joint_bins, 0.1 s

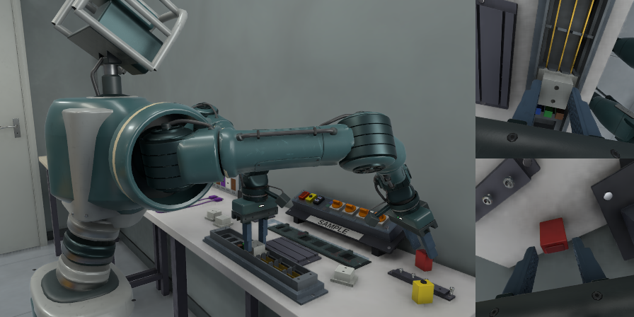R joints 98 40 -122 72 -102 51 -118, 644 -345 904, 43 -17 -88, 36 93 -1, 46. L joints 95 -1 -107 99 -88 74 9, 336 -79 902, 1 1 -100, -100 0 -1, 35. Torso joints 402. Base. Camera -203 -780 1288, 56 81 -18, 82 -57 -1

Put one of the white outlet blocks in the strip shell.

127 128 128 128 127 127 128 106 128 128 128 128 128 128 128 0 128 128 128 128
